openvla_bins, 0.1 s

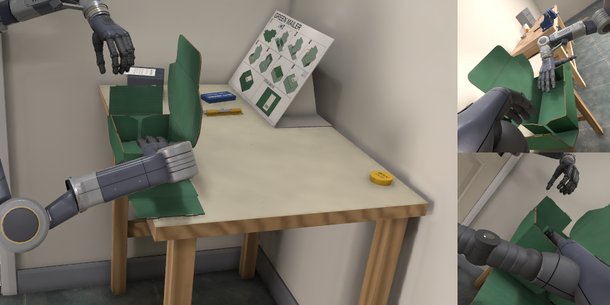R -176 61 1306, -18 63 76, -26 -77 58, 96, tips 122 1 32, 27 143 97, 4 153 102, -18 145 97, -44 118 89. L -304 -214 1472, 6 98 20, -66 -11 74, 58, tips 15 -10 124, 21 -83 125, 4 -83 125, -13 -84 122, -27 -86 109. Base. Camera 1389, 9 -91 -40

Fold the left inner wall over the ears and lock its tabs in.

128 128 128 128 128 128 255 128 128 128 128 128 128 128 128 128 128 128 128 130 131 126 129 128 138 122 144 133 154 128 128 128 128 128 128 128 128 128 128 128 128 128 128 128 128 128 128
